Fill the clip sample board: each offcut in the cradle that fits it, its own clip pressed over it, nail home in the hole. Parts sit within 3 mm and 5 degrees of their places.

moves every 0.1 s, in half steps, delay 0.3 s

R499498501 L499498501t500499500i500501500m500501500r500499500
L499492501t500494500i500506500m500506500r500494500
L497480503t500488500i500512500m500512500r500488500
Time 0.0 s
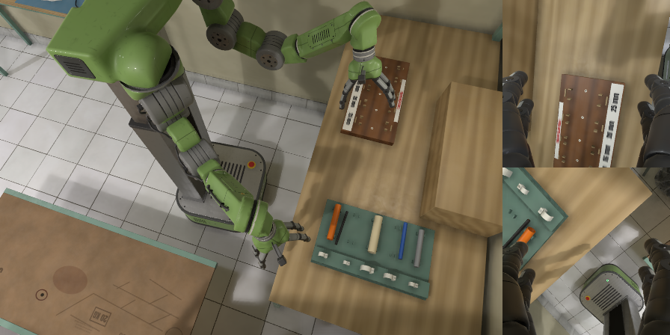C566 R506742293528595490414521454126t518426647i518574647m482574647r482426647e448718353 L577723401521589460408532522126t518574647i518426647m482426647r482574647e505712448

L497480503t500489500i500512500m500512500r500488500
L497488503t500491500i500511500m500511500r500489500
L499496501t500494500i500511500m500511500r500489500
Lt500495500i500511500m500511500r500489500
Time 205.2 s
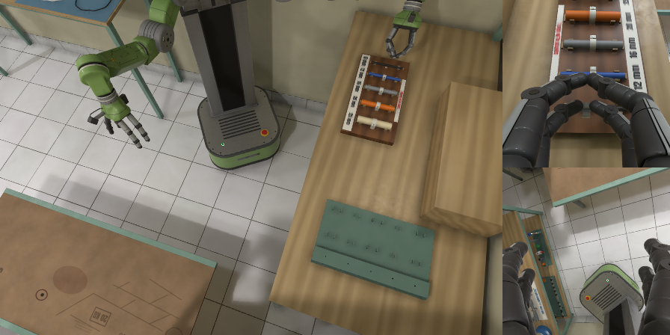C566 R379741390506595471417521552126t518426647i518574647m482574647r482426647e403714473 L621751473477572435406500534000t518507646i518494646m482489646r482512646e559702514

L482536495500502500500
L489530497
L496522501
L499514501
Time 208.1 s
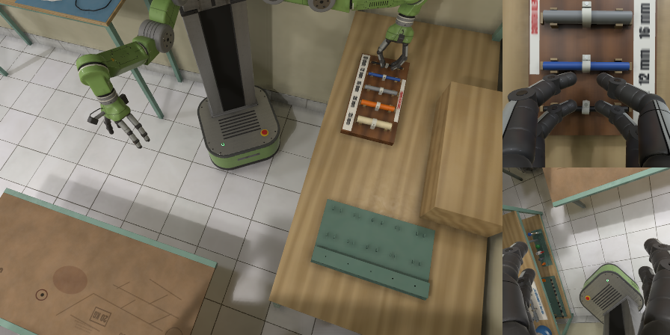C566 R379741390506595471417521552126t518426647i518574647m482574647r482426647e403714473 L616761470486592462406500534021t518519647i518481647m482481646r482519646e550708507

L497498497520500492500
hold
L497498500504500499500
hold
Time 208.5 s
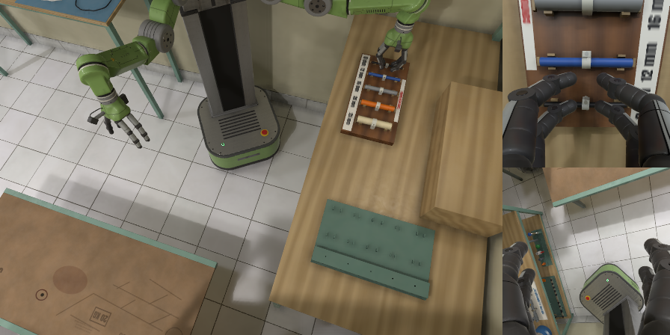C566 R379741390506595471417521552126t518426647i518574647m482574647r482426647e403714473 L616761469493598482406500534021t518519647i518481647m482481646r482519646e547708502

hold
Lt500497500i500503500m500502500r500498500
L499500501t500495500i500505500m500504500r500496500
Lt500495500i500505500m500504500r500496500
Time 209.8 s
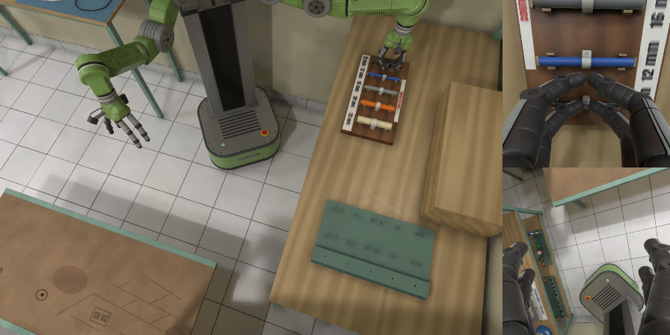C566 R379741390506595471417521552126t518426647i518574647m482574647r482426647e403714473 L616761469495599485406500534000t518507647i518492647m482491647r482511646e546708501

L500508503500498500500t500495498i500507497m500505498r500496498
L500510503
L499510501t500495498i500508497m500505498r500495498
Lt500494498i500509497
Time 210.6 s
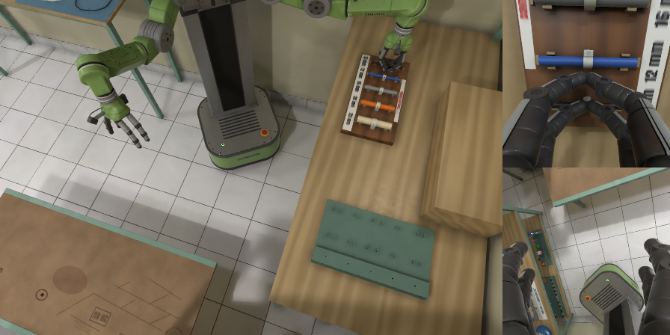C566 R379741390506595471417521552126t518426647i518574647m482574647r482426647e403714473 L617763469495599485406500533000t518505647i518493648m482495646r482508647e546709501

Lt500496497
Li500507496
L497508503
Li500506497
L494510503t500496498
L494512503
L494512503500502503500
hold
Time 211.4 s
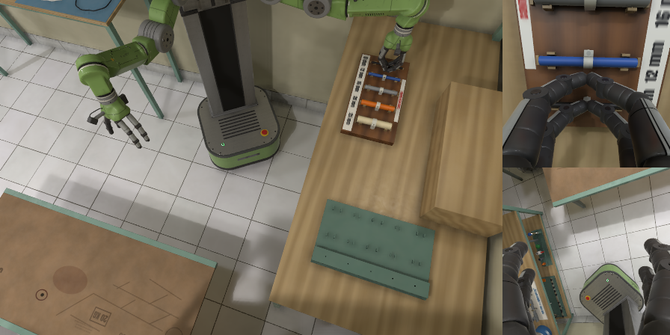C566 R379741390506595471417521552126t518426647i518574647m482574647r482426647e403714473 L617763469495599486406500533000t518506647i518494647m482495646r482508647e546709501

Li500505498
Lt500497498
Lr500495498
L494514503497502503500
L494516503497504503500
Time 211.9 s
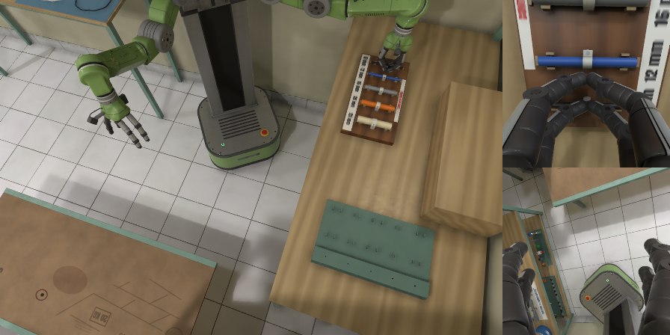C566 R379741390506595471417521552126t518426647i518574647m482574647r482426647e403714473 L616763469495599486406500534000t518506646i518494647m482495646r482508647e547709501

L494520503
L494526503500502503500
L494528503m500503499
L493530504i500504498r500494498
hold
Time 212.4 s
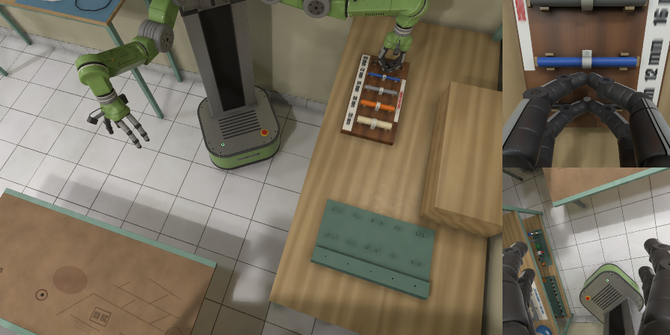C566 R378741390506595471417521552126t518426647i518574647m482574647r482426647e403714473 L616763469495599485406501535000t518506646i518494647m482495645r482508647e547709501

L494526503t500497498
L496516504
L497504503
L497496503498496504500
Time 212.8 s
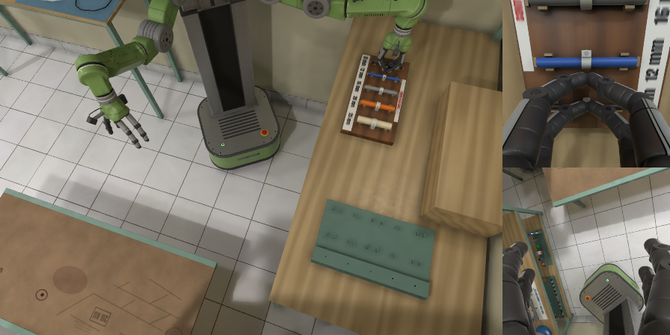C566 R378741390506595471417521552126t518426647i518574647m482574647r482426647e403714473 L616763469496599486407501536000t518506646i518494647m482495644r482508646e546709501

L499492501499494501500t500497499
L499492501t500498499i500503498
hold
L497496503
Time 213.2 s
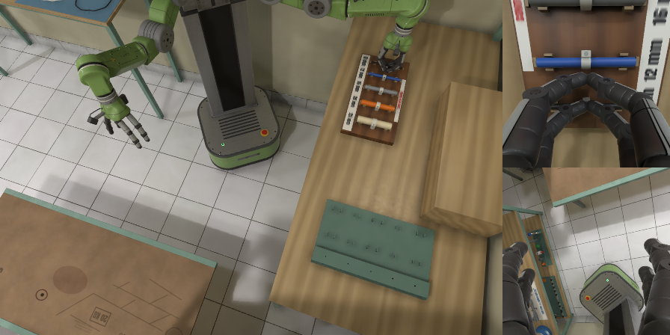C566 R379741390506595471417521552126t518426647i518574647m482574647r482426647e403714473 L616763469494599486406500535000t518507646i518494647m482495645r482508647e546709501

hold
Lt500498499i500503499r500496498
Lt500502500i500498500m500499500r500500499
Lt500510501i500490501m500492501r500507500
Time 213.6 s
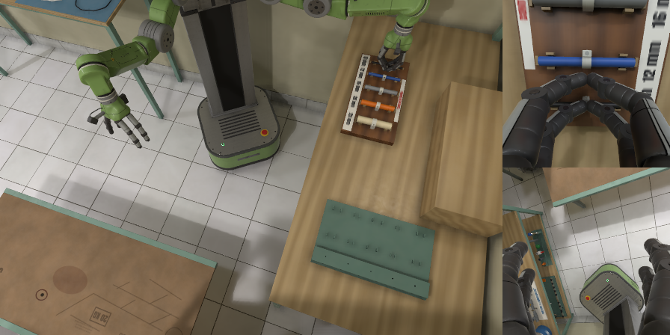C566 R379741390506595471417521552126t518426647i518574647m482574647r482426647e403714473 L616762469495599485406500533000t518507646i518494646m482495646r482507647e546708501

L499498501t500515500i500484501m500487501r500511500
Lm500488501
Lt500506500i500492500
L499500501t500501500i500498500
L497508500t500499501i500501500
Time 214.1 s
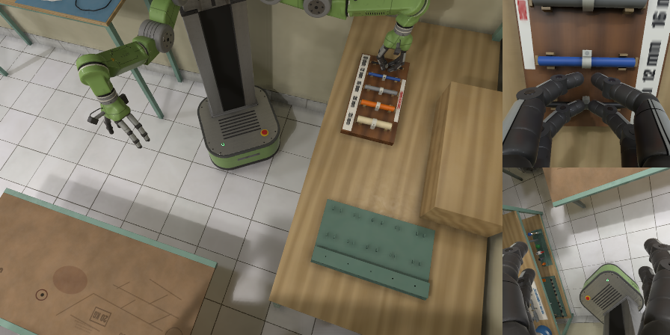C566 R379741390506595471417521552126t518426647i518574647m482574647r482426647e403714473 L616762469495599485406500534013t518515646i518486647m482489646r482512646e546708501

L499516499t500498500
L497514500
L499506501t500499500i500501500
Lt500499500
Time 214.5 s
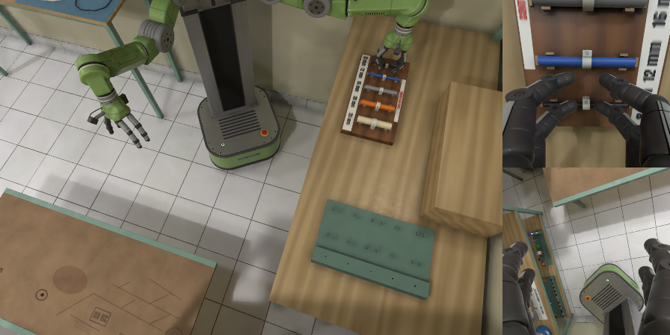C566 R379741390506595471417521552126t518426647i518574647m482574647r482426647e403714473 L616763469495599485406500533026t518521646i518479647m482481647r482519647e546708501

hold
Lt500498500i500504500m500503500r500497500
Lt500496500i500506500m500506500r500495500
Lt500496500
Lt500496500i500506500m500506500r500495500
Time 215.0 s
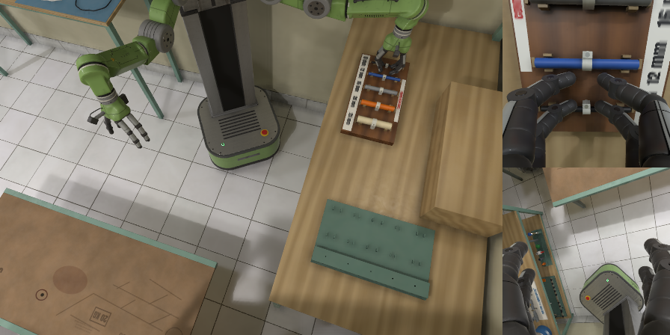C566 R379741390506595471417521552126t518426647i518574647m482574647r482426647e403714473 L616765469495599485406500534023t518519646i518480647m482481647r482519647e546709501

Lt500496500i500506500m500506500r500495500
Lt500496500i500506500m500506500r500495500
Lt500496501i500506500m500503500r500499500
Lt500496500i500506499m500501499
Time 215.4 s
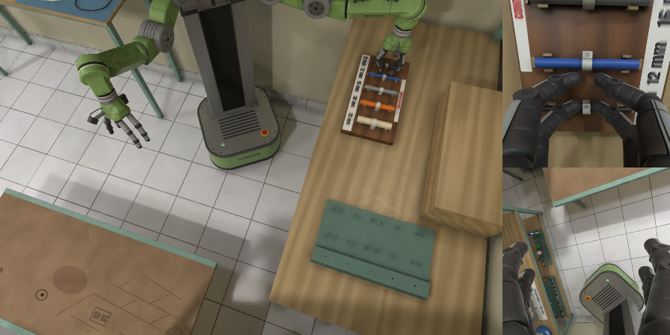C566 R379741390506595471417521552126t518426647i518574647m482574647r482426647e403714473 L616765469495599485406500534013t518515646i518486647m482487647r482514647e546709501

Lt500495500r500500499
Lt500494500
Lt500499500m500504499r500497499
L499494501t500497498i500507497m500509497r500492497e503504500
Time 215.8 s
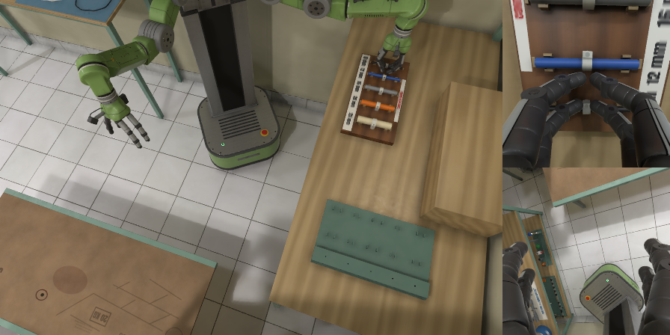C566 R379741390506595471417521552126t518426647i518574647m482574647r482426647e403714473 L616765469495599485406500534001t518510647i518493647m482489648r482513647e546709501

L499490501t500498498i500506498m500507498r500493498e503502500
L499488501t500496498i500507497m500509497r500492498e503498500
L499486501t500498498i500504498m500506497r500495498e501494499
Lt500497499i500505498m500505498r500496499e501496499
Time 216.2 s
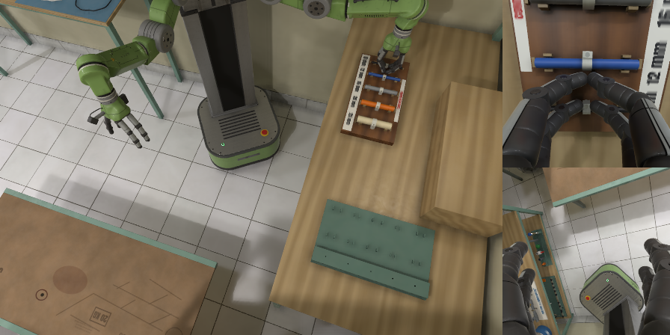C566 R379741390506595471417521552126t518426647i518574647m482574647r482426647e403714473 L616765469494599485406500534000t518508647i518494647m482489647r482512647e546710501

Lr500497499
Lt500496499i500505498
hold
L499494501m500502499r500498499
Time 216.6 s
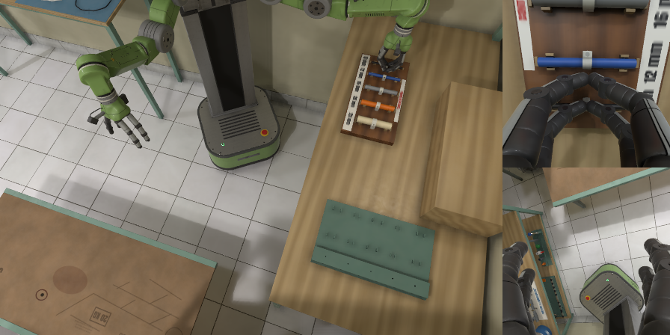C566 R379741390506595471417521552126t518426647i518574647m482574647r482426647e403714473 L616763469495599485406500534000t518508646i518495646m482494645r482508645e546709501

L499472501t500505500i500496500m500494501r500505501
L497448503500498500500t500520501i500479502m500479502r500519502
L493430504500492500500t500528500i500468500m500470501r500529501
L486424505500484500500t500524500i500471500m500473500r500525500
L479436509500474503500r500516499
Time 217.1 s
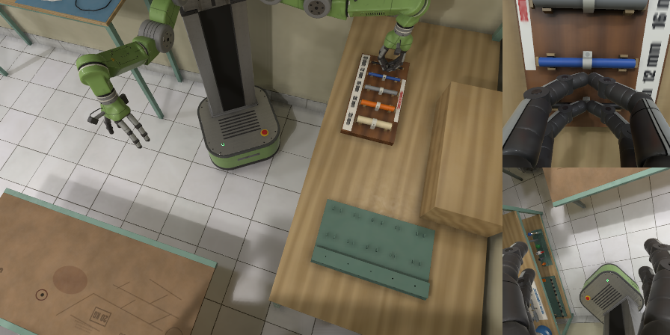C566 R379741390506595471417521552126t518426647i518574647m482574647r482426647e403714473 L616762469495599485406500534000t518508647i518495646m482494645r482508646e546708501

L474454511500466503500
L473464512501462501500e469490511
L473466512500462500500e470498509
L471468514499462501500e470500509
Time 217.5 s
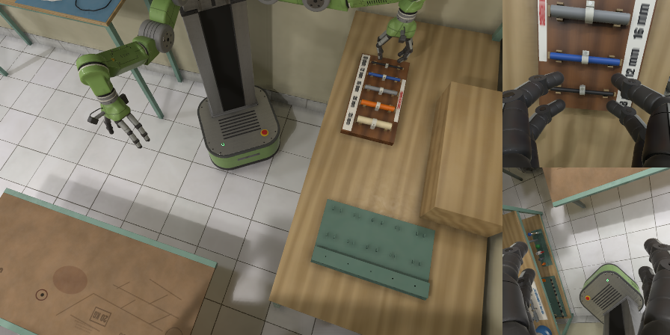C566 R379741390506595471417521552126t518426647i518574647m482574647r482426647e403714473 L614747470496599485403500523055t518536647i518465647m482464647r482535647e544701502

L471468514499460501500e473500509
L471468514501460501500e474498508
L473470515501464501500e476498507
L477474511501470501500e480498505
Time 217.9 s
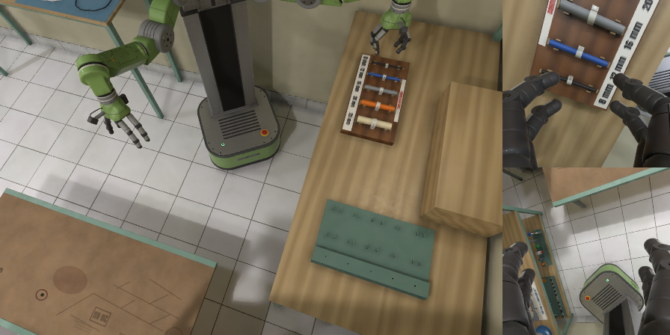C566 R379741390506595471417521552126t518426647i518574647m482574647r482426647e403714473 L610741472500599484400500499059t518538647i518462647m482462646r482538646e538700504

L484480510499478501500e486498505
L491488505499488501500e493498504
hold
hold
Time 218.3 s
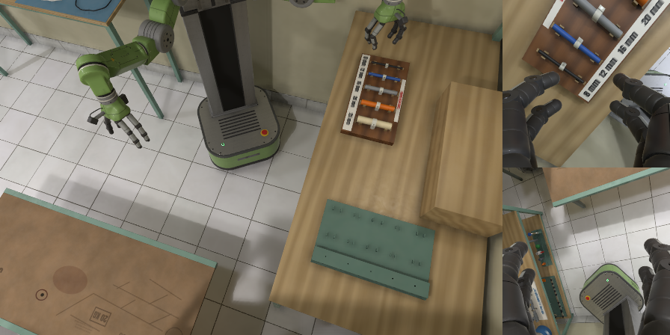C566 R379741390506595471417521552126t518426647i518574647m482574647r482426647e403714473 L604735474505599485404500472059t518538647i518462647m482462646r482538646e532700505

hold
hold
hold
hold
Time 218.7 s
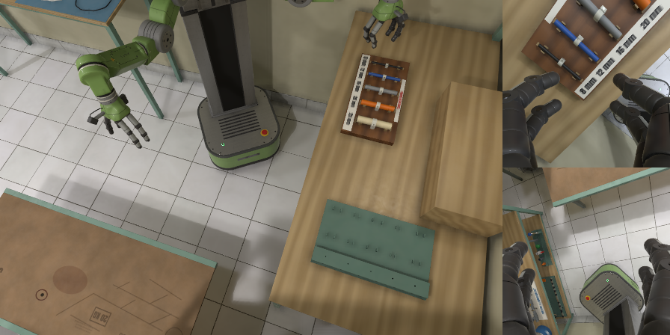C566 R379741390506595471417521552126t518426647i518574647m482574647r482426647e403714473 L603733475505599485406499465059t518538647i518462647m482462646r482538646e531700506

hold
hold
hold
hold
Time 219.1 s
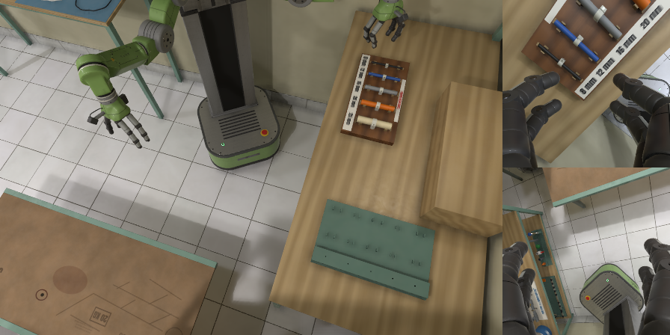C566 R379741390506595471417521552126t518426647i518574647m482574647r482426647e403714473 L603733475505599485406499465059t518538647i518462647m482462646r482538646e531700506

hold
hold
hold
hold
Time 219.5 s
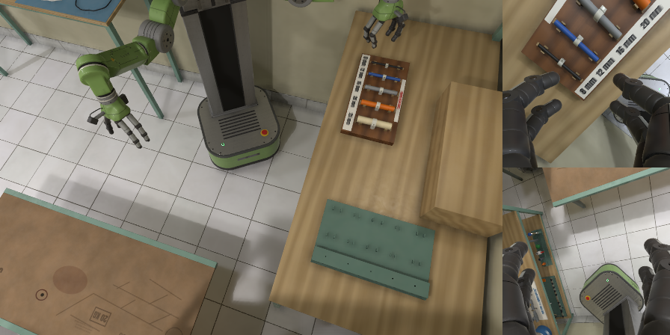C566 R379741390506595471417521552126t518426647i518574647m482574647r482426647e403714473 L603733475505599485406499465059t518538647i518462647m482462646r482538646e531700506

done
